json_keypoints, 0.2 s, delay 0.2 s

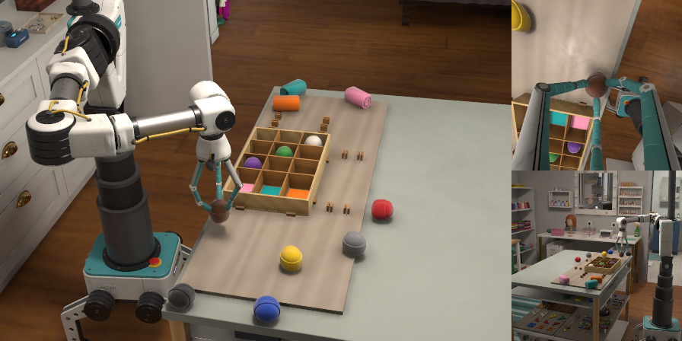R 389 -383 100, 0 0 -100, -91 42 0, 38, tips 0 -25 199, 22 13 199, -22 13 199. Base. Camera 668 -1788 1158, -11 82 -56, 99 10 -4
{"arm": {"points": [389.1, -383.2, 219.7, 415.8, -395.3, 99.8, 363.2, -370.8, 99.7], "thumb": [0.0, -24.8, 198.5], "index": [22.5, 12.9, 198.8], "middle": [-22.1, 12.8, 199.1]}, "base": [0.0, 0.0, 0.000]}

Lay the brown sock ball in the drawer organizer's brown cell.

{"arm": {"points": [444.9, -306.5, 252.6, 465.5, -313.8, 132.7, 425.3, -298.5, 132.5], "thumb": [0.0, -16.0, 196.2], "index": [10.4, 6.0, 195.2], "middle": [-9.8, 5.7, 195.5]}, "base": [0.0, -0.1, 0.000]}
